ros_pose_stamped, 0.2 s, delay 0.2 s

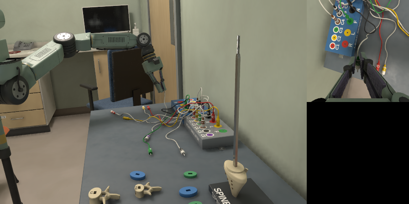R 838 245 866, 27 -28 -92, -95 -22 -21, 11. Base. Camera 608 -1082 1221, 13 94 -30, 99 -16 -6
pose: {position: {x: 0.8380, y: 0.2451, z: 0.8661}, orientation: {x: 0.755, y: -0.625, z: 0.196, w: 0.021}}
gripper: {position: 0.0108}
base: {forward: 0.0000, left: 0.0000, turn_left: 0.000}

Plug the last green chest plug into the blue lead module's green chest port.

pose: {position: {x: 0.8627, y: 0.2208, z: 0.9071}, orientation: {x: 0.768, y: -0.551, z: 0.327, w: 0.024}}
gripper: {position: 0.0000}
